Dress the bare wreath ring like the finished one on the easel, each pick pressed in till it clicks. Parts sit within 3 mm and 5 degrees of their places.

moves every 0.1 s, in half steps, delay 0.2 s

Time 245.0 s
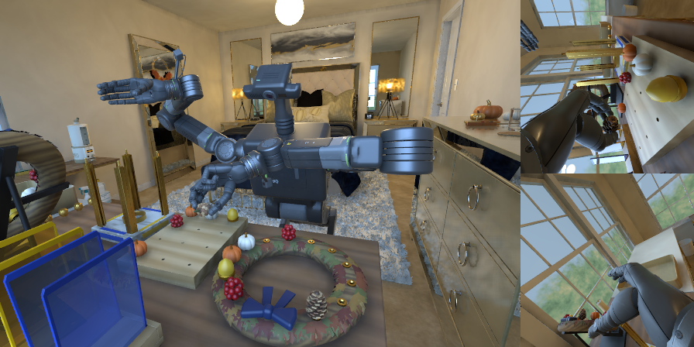C515 R405489441466518408406485531096t515488623i521606624m504606625r487607622l472604602e407512539 L465560399457557430590518460027t515477624i523436625m506434626r490457556l478458551e575527382

L525486492527486509500
L526488493529486508500
L525488492530484507500
L526492493531484509500
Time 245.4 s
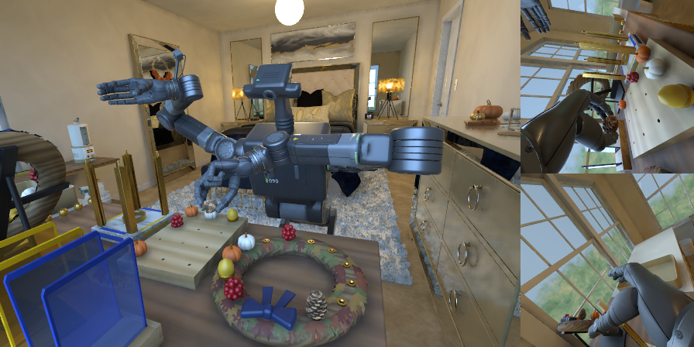C515 R405489441466519408406485531096t515488623i521606624m504606625r487607622l472604602e407512539 L469557398460567437592528471027t515477624i523436625m506434626r490457556l478458551e580528382

L526494493531482509500
L528496493534482509500
L527494491534482509500
L527496491534482509500
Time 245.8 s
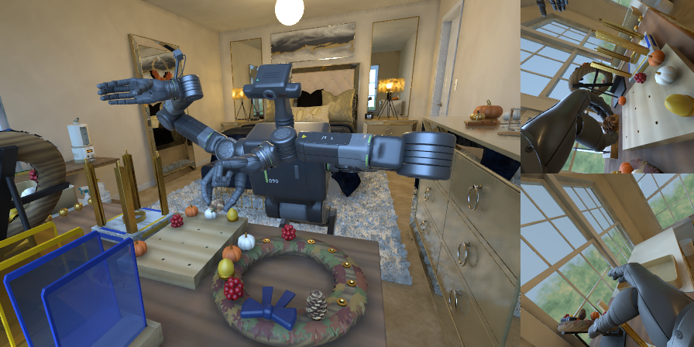C515 R405489441466519408406485531096t515488623i521606624m504606625r487607622l472604602e407512539 L474556397462577448592537488027t515477624i523436625m506434626r490457556l478458551e585530382

L527496491536482509500e530512502
L527496491536482509500e531510504
L527496491536482509500e531512504
L527496491537482510500e530518505
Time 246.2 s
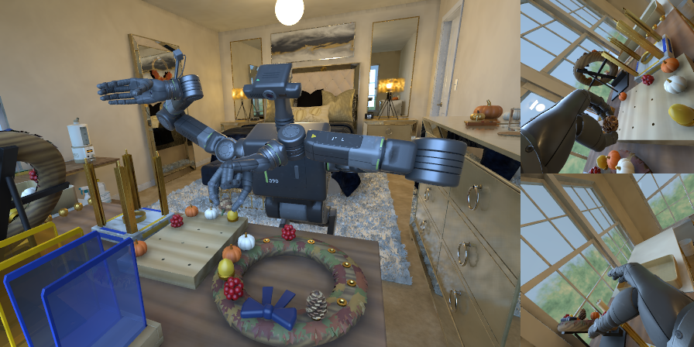C515 R405489441466519408406485531096t515488623i521606624m504606625r487607622l472604602e407512539 L479556395463586465589543511027t515477624i523436625m506434626r490457556l478458551e592534382

L528498493537482510500e534518505
L527498491537482510500
L527498491536482509500
L527498491537480510500
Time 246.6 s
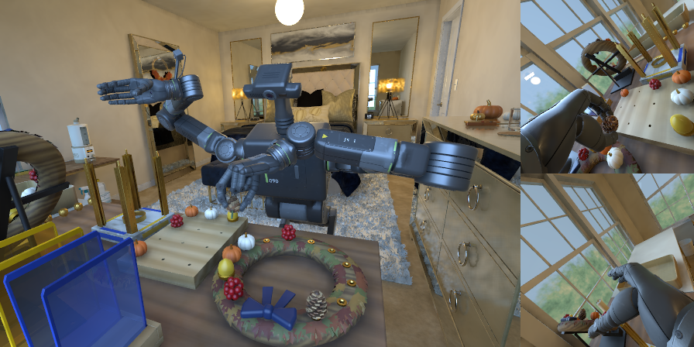C515 R405489441466519408406485531096t515488623i521606624m504606625r487607622l472604602e407512539 L483556394461590480585544530027t515477624i523436625m506434626r490457556l478458551e597537383

L528498493537480510500
L529498492539482509500t500487497i500505499m500507497
L529500492538482508500
L529502490536482509500
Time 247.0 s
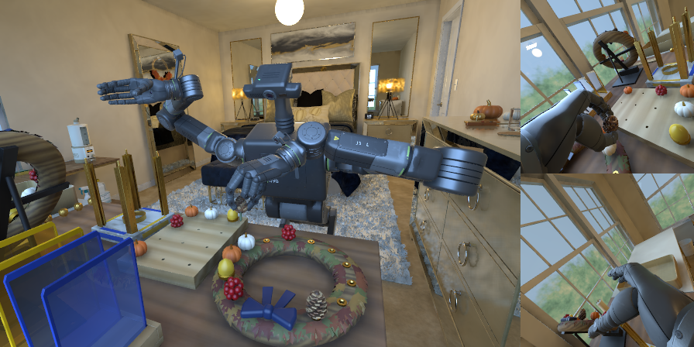C515 R405489441466519408406485531096t515488623i521606624m504606625r487607622l472604602e407512539 L488556393456590497577539550027t515477624i523436625m506434626r490457556l478458551e603540385

L528502493536482509500
L528504493534482509500
L528504493534482509500
L526508493534484509500
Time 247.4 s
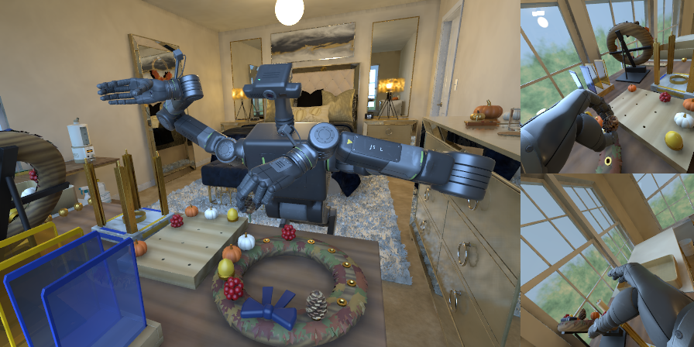C515 R405489441466519408406485531096t515488623i521606624m504606625r487607622l472604602e407512539 L493557392451586513568529567027t515477624i524436626m506434625r490457556l478458551e609543387

L524508494533484508500e535508516
L524510494530484507500
L521510493529484508500
L520512494529486508500
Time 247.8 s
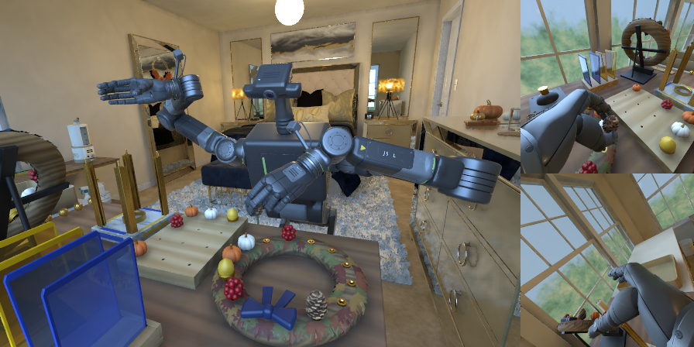C515 R405489441466519408406485531096t515488623i521606624m504606625r487607622l472604602e407512539 L497558391443578526558516580027t515477624i524436626m506434625r490457556l478458551e615546390

L518514495529486508500
L514514497526488507500
L513514498523488506500
L511514499521490505500
